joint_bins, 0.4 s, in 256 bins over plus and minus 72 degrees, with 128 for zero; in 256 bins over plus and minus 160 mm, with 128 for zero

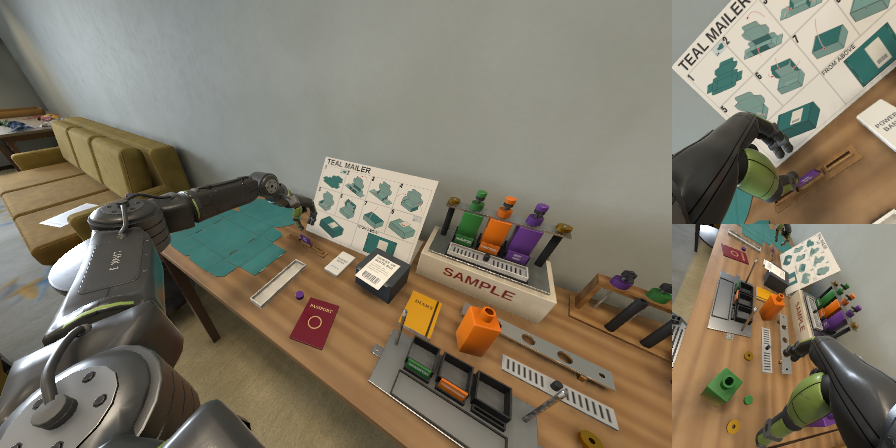R joints 49 78 -17 96 112 -96 -41, 392 -399 241, 0 0 -100, 47 88 0, 96, tips 15 -12 123, 23 106 124, 6 106 125, -10 40 66, -21 39 60. L joints 92 71 -99 73 100 -42 -10, 571 492 100, 9 -2 -100, -99 15 -9, 25, tips 15 -27 124, 23 -66 125, 6 -66 126, -10 -40 66, -21 -39 59. Torso joints 356. Base. Head 34 35. Camera 95 49 543, 68 46 -57, 56 -83 0

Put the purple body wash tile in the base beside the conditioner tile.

128 128 128 128 128 128 128 255 128 128 128 128 128 128 128 128 128 128 128 128 128 128 128 122 127 128 125 131 134 124 66 128 128 128 128 128 128 128 128 128 128 128 128 128 128 128 128 128 128 128 128 128
